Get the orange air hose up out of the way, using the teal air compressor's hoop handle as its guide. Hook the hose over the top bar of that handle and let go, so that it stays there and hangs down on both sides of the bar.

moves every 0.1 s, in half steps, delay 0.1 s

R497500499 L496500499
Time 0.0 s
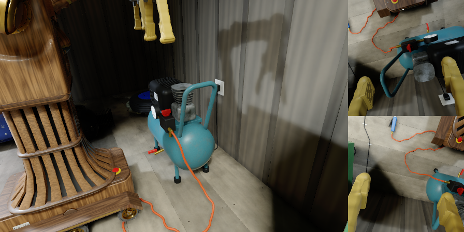C525 R492510372500600500460500591100e431414399 L470505461500600500460500591100e416449514

R497498499 E509490
E531466
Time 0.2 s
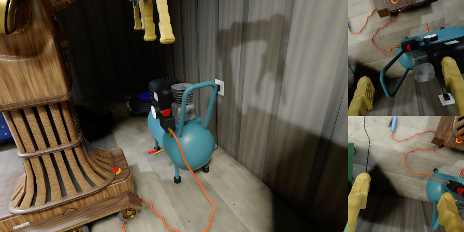C525 R492510372500600500460500591100e431414399 L470505461500600500460500591100e415449514

E556439
E569424
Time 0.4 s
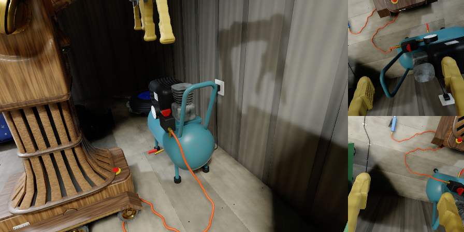C525 R492510372500600500460500591100e431414399 L470505461500600500460500591100e415449514

L498498500 E562433
E539457
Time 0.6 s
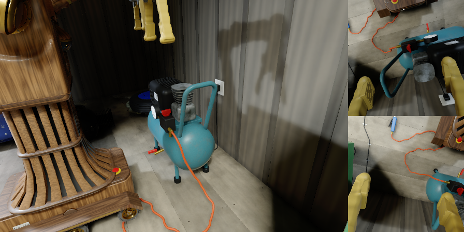C525 R492510372500600500460500591100e431414399 L470505461500600500460500591100e415449514

hold
hold
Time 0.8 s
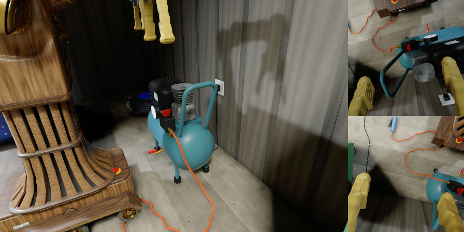C525 R492510372500600500460500591100e431414399 L470505461500600500460500591100e416449514

hold
hold
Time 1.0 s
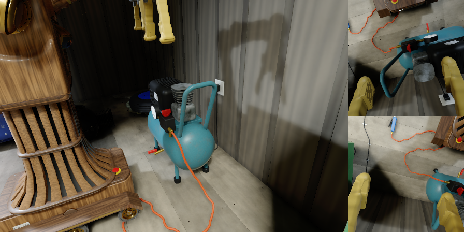C525 R492510372500600500460500591100e431414399 L470505461500600500460500591100e415449514

hold
hold
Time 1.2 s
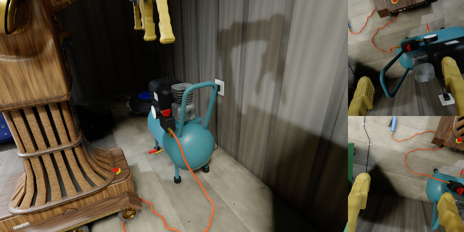C525 R492510372500600500460500591100e431414399 L470505461500600500460500591100e415449514

R498522512500494494500
R497546526500488486495
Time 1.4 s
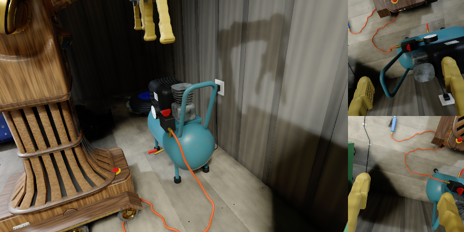C525 R492510372500600500459500591100e431414399 L470505461500600500460500591100e415449514

R497578544500480478500
R497596556501474470492
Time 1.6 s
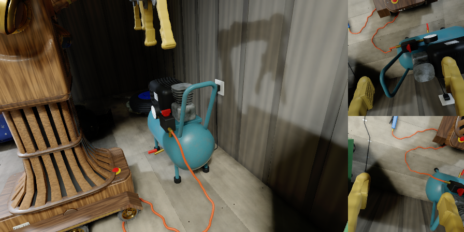C525 R492515374504600500456501590096e431414398 L470505461500600500460500591100e415449514

R497610564499470468500
R497614568499468466497
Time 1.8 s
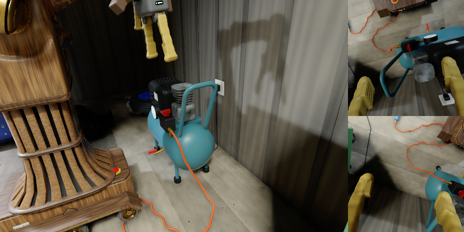C525 R492523379512599501450505586092e432414397 L470505461500600500460500591100e415449514

R497616568499468466500
R495616568501468464497
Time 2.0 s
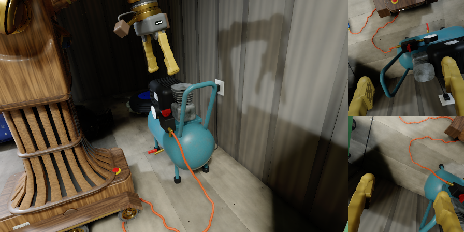C525 R492532385520598502443511581089e435414393 L470505461500600500460500591100e415449514

R495616568501468464500
R495614570501468464497
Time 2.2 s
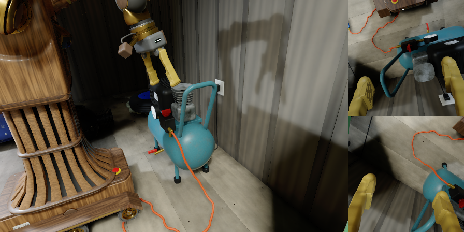C525 R492542390529596503437516576086e442417385 L470505461500600500460500591100e415449514

R497612572501470464500
R499612572503470464497e621660470
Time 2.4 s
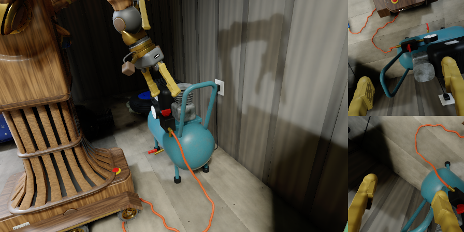C525 R492552396537593506432523570083e451425376 L470505461500600500460500591100e415449514

R497614572503470464500
R497616570503468464496
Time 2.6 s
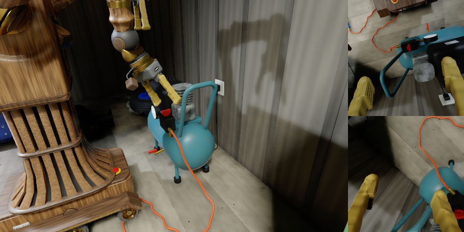C525 R492561401545589509429530564080e461436373 L470505461500600500460500591100e415449514

R497616570503468464500
R495618572503468464497
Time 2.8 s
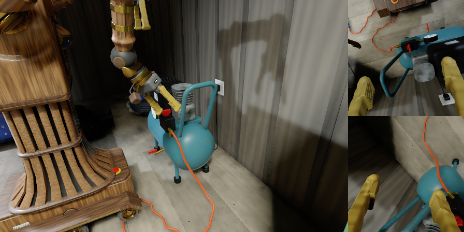C525 R492570407553584513427537558076e468449373 L470505461500600500460500591100e415449514

R495618572503468464500e537674571
R493618574503466464497
